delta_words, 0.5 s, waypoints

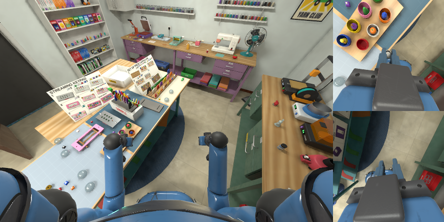R 232 664 324, 0 91 41, 100 0 1, 25. L -241 667 317, -1 91 41, 100 0 2, 15. Base. Head 0 49. Camera 1630, 0 75 66, 100 0 0

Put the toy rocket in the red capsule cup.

R left 1 up 1 near 1 tipaway 0 L left 89 down 29 away 6 tipnear 1 ccw 16 close 2 B500500500 E499500
